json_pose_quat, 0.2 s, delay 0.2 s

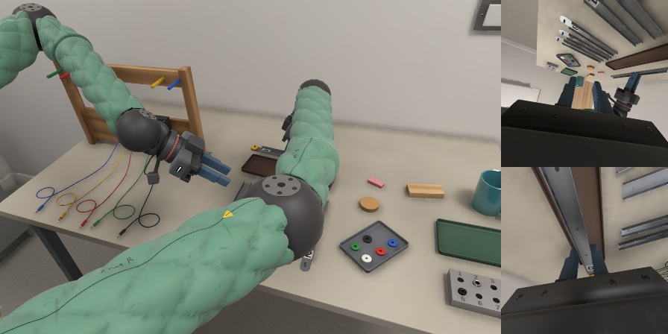R 903 294 83, -20 29 -94, -83 -56 0, 23. L 644 164 200, 69 -34 -64, 45 89 0, 31. Camera 445 -411 679, 33 72 -61, 88 -47 -8
{"right": {"position": [0.903, 0.294, 0.083], "rotation": [0.082, -0.870, 0.460, 0.156], "gripper": 0.023}, "left": {"position": [0.644, 0.164, 0.200], "rotation": [0.412, 0.209, 0.882, -0.098], "gripper": 0.031}}

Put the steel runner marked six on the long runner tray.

{"right": {"position": [0.902, 0.295, 0.066], "rotation": [0.083, -0.871, 0.459, 0.155], "gripper": 0.000}}
